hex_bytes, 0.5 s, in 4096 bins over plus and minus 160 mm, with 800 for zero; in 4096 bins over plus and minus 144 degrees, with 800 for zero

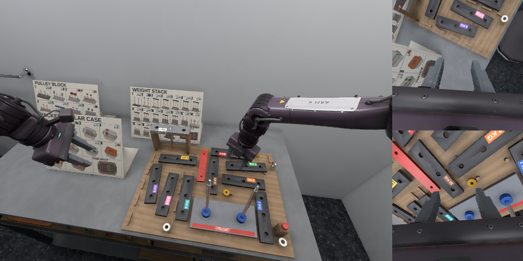R 159 577 409, -17 99 0, 74 13 -66, 58. L -322 404 308, 30 92 23, 22 17 -96, 45. Base. Camera 761, 0 70 72, 100 0 0

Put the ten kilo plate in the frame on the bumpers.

7F456ECE579A8296917937F67FF7FF800800800986800800800
